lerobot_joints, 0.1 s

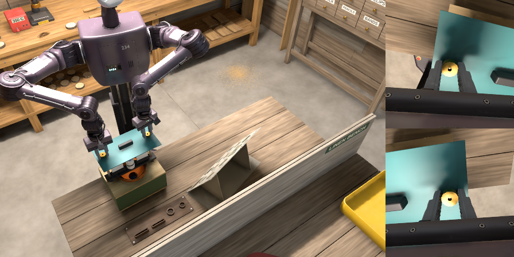R joints 105 45 -116 117 -71 2 -31, 415 -180 1055, 1 0 -100, 19 -98 0, 27. L joints 114 15 -122 119 -57 8 32, 360 39 1056, 0 0 -100, 37 -93 0, 25. Torso joints 881. Base. Camera 1443 -102 2231, -65 22 -73, 33 94 -1
{"right_j1.pos": 104.7, "right_j2.pos": 45.0, "right_j3.pos": -116.1, "right_j4.pos": 116.8, "right_j5.pos": -71.2, "right_j6.pos": 1.9, "right_j7.pos": -31.1, "right_grip.pos": 25, "left_j1.pos": 113.6, "left_j2.pos": 15.0, "left_j3.pos": -121.7, "left_j4.pos": 119.0, "left_j5.pos": -57.4, "left_j6.pos": 8.3, "left_j7.pos": 31.7, "left_grip.pos": 23, "t1.pos": 880.8, "forward.pos": 0.0, "left.pos": 0.0, "turn_left.pos": 0.0}

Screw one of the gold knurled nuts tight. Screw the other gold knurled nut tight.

{"right_j1.pos": 102.5, "right_j2.pos": 46.0, "right_j3.pos": -113.5, "right_j4.pos": 117.1, "right_j5.pos": -72.8, "right_j6.pos": 0.8, "right_j7.pos": -5.4, "right_grip.pos": 19, "left_j1.pos": 116.0, "left_j2.pos": 13.4, "left_j3.pos": -124.3, "left_j4.pos": 119.4, "left_j5.pos": -54.2, "left_j6.pos": 9.3, "left_j7.pos": 6.8, "left_grip.pos": 18, "t1.pos": 881.6, "forward.pos": -0.1, "left.pos": 0.1, "turn_left.pos": 0.0}
